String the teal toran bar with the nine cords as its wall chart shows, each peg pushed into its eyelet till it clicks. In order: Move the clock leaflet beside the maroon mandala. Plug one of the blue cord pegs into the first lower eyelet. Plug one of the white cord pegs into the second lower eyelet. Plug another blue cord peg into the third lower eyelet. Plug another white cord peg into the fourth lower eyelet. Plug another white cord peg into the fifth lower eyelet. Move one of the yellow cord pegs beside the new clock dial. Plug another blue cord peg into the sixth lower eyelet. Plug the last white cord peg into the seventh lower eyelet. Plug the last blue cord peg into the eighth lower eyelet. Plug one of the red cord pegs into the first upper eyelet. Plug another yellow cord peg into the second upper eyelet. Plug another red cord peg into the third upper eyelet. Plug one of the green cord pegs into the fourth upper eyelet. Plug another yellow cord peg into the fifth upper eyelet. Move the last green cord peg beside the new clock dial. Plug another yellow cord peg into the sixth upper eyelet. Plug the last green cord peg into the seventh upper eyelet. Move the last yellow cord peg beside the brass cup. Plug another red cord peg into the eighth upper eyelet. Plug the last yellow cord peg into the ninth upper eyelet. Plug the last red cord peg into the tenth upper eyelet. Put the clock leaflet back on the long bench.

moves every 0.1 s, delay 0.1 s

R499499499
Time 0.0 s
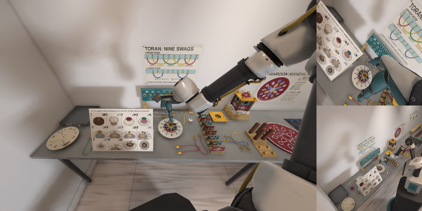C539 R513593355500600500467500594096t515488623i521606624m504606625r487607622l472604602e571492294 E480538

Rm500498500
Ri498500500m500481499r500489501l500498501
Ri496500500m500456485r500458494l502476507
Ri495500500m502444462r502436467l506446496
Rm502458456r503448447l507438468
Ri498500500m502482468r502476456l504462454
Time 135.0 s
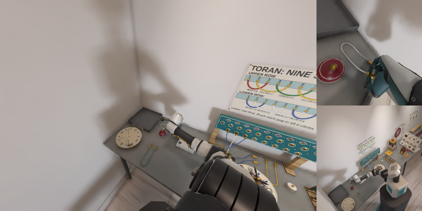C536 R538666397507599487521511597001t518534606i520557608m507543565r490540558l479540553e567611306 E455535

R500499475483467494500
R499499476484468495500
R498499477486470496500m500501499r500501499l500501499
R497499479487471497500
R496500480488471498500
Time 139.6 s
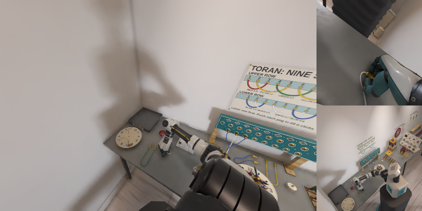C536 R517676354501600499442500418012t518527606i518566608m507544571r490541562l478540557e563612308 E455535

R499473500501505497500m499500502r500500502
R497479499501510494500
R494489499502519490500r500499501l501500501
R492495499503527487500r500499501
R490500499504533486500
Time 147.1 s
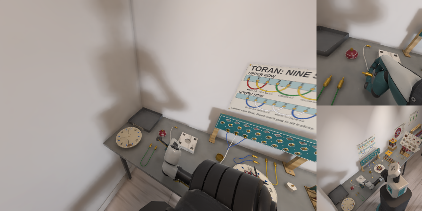C535 R520662360471590533563492577001t517534606i518557608m507544565r490541558l478541552e575622267 E455535

R504453524512507498500
R504450528515508498500
R505447531517509499500
R505445532518509499500
R506443533519510499500r500501499
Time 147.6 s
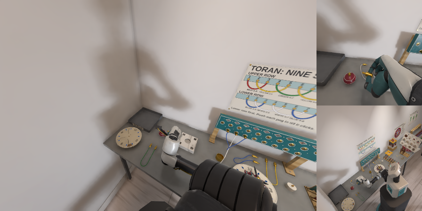C535 R523640372479581554571475565002t517534606i518557608m506545563r490542557l478541552e578618280 E455535

R506443533519510499500i501495497
R507444531518510500500
R507445529518509500500
R506447525516508500500
R505449521514507501500
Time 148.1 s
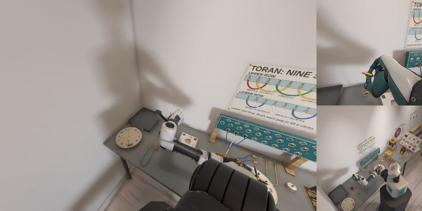C536 R528613388490562578580458544002t517534606i518557608m506545563r490542556l478541552e576612295 E455535

R502450516511506503500
R498449511508504505500
R493451507505502507500
R488456504503500510500
R482465501500497513500i501494497
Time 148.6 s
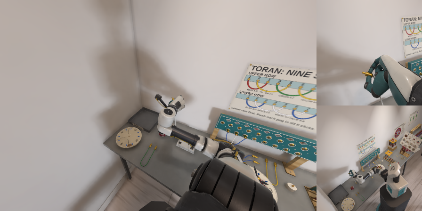C536 R529589396493547588585457530002t517534606i518557608m506545563r490542556l478541552e574605307 E455535

R476474497496494514500t501505498l500501499
R470482492492491515500t501506497i501493496m500500499
R464487489489487516500t501507497i501492496
R458489486488484517500t501508496i502491495
R454489484487482517500t501509496
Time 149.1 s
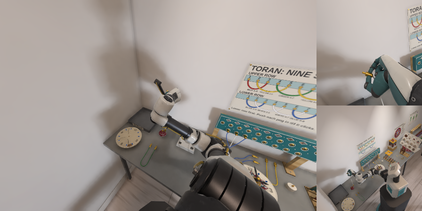C536 R517577394473550582589481541002t517534606i518557608m507545563r490542556l478542551e564606314 E455535

R451491483488481517500
R450491483489481516500
R453494483491482515500
R457494485492485513500
R463496487493487511500
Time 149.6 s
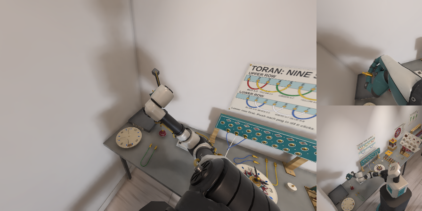C536 R494574387438551559574513566001t517534606i519557608m507545563r490542556l478542551e550609318 E455535

R468497489493489509500
R475499492494491507500
R481499494495494506500
R488500496497496504500
hold
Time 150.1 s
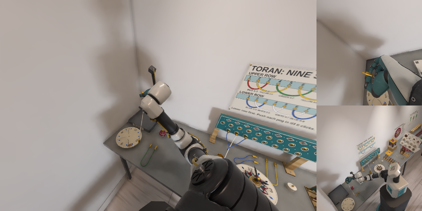C536 R480574382422546542558530575001t517534606i519557608m507545563r490542556l478542551e541611319 E455535

hold
hold
hold
hold
R499498498
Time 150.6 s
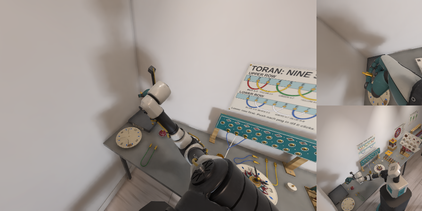C536 R479574382420545540556532576001t517534606i519557608m507545563r490542556l478542551e541611319 E455535

R499497497
hold
hold
hold
hold
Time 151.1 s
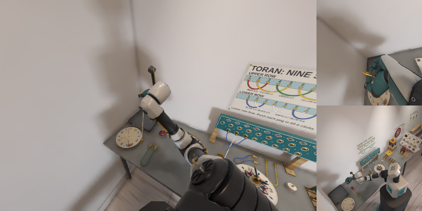C536 R479574381420545540557532576001t517534606i519557608m507545563r490542556l478542551e541611319 E455535

hold
hold
B500500495
B500500486
B499501474
